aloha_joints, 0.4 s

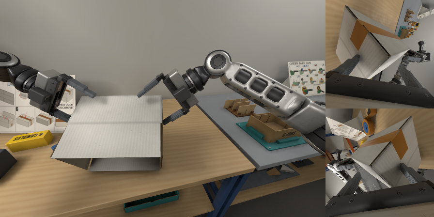R joints 82 32 -63 96 112 -67 63, 448 23 240, -4 80 -60, -4 -60 -80, 110. L joints 119 66 -113 88 152 -78 19, 446 242 239, -2 -80 -60, 6 -60 80, 110. Torso joints 345. Base. Camera 131 -1 423, 86 -1 -50, -1 -100 0
[2.082, 1.155, -1.975, 1.534, 2.656, -1.366, 0.327, 1.00, 1.436, 0.562, -1.097, 1.675, 1.959, -1.174, 1.094, 1.00, 0.345, 0.000, 0.000, 0.000]

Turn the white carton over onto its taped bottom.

[1.801, 0.998, -1.767, 1.276, 2.689, -1.567, 0.481, 1.00, 1.380, 0.467, -1.102, 1.423, 2.130, -1.287, 1.090, 1.00, 0.345, 0.000, 0.000, 0.000]
